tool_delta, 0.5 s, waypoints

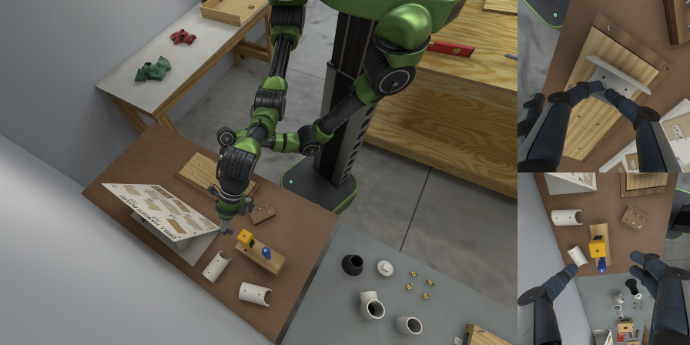R -145 723 265, 0 100 0, 56 0 83, 74, tips 0 -46 145, 12 45 147, -12 45 147. L -222 973 544, 1 100 0, -14 0 -99, 41, tips 0 9 146, 12 -10 147, -12 -89 139. Base. Camera 1907, -10 86 51, 99 11 0

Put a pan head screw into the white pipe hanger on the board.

R499500501500500500501t500500500i500500500m500500500 L500500519500499500485t500498499i500504498m500500500 B500500500
